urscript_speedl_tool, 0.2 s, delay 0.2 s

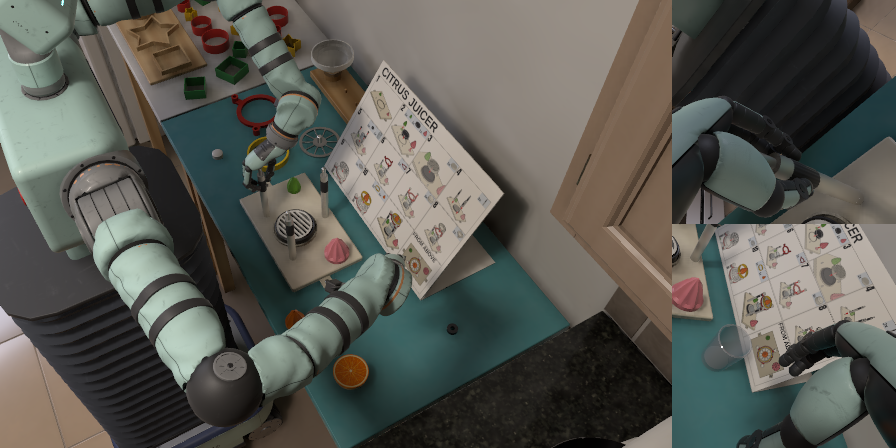R 83 1007 594, -1 100 0, 35 0 94, 65, tips 12 0 104, 17 78 106, 4 78 105. L -164 1067 894, 0 100 1, 83 -1 56, 15, tips 13 -25 104, 19 -53 105, 3 -54 105. Base. Camera 1999, -1 81 59, 100 1 0

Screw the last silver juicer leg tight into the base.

speedl(in_tool([0.000, 0.000, 0.000, 0.00, 0.00, 0.00]), a=5) # right
rq_move(49) # right
set_thumb([0.000, 0.000, 0.000]) # right
set_index([0.000, 0.000, 0.000]) # right
set_middle([0.000, 0.000, 0.000]) # right
speedl(in_tool([0.000, -0.003, 0.003, 0.01, 0.01, -1.88]), a=5) # left
rq_move(206) # left
set_thumb([0.000, 0.000, 0.000]) # left
set_index([0.000, 0.000, 0.000]) # left
set_middle([0.000, 0.000, 0.000]) # left
set_base([0.000, 0.000, 0.00])
